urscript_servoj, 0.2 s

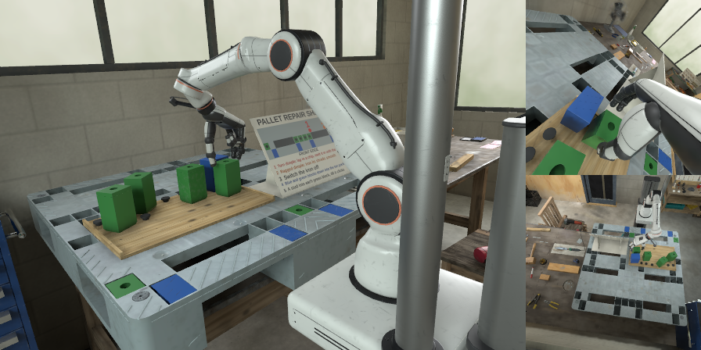R joints -4 34 68 -65 91 65, 747 -86 1121, 0 0 -100, 18 -98 0, 93, tips 21 9 177, 34 124 178, 9 123 178, -14 57 94, -30 55 84. Torso joints 573. Base. Camera -250 589 1396, 73 -62 -28, -66 -75 -6
servoj([-0.0620, 0.6012, 1.1833, -1.1294, 1.5846, 1.1330])
rq_move(81)
set_thumb([0.021, 0.009, 0.177])
set_index([0.034, 0.124, 0.178])
set_middle([0.009, 0.123, 0.178])
set_ring([-0.014, 0.057, 0.094])
set_little([-0.030, 0.055, 0.084])
set_torso([0.573])
set_base([0.000, 0.000, 0.0000])

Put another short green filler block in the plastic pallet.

servoj([-0.0615, 0.6068, 1.2069, -1.1218, 1.5513, 1.1666])
rq_move(104)
set_thumb([0.021, 0.017, 0.177])
set_index([0.034, 0.115, 0.178])
set_middle([0.009, 0.115, 0.178])
